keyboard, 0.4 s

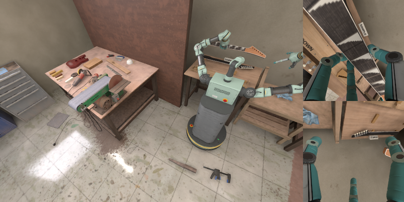R 1211 803 1105, 4 75 66, -55 -53 64, 142, tips 0 -82 147, 71 41 147, -71 41 147. L 781 792 1477, 36 80 48, 48 -60 64, 37, tips 0 42 149, 9 -16 148, -11 -15 148. Base. Camera 2022, -8 75 66, 99 11 0

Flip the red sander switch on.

R> a1 r1 s1 L> a1 r1 s1 x14 B -36 20 -5.1
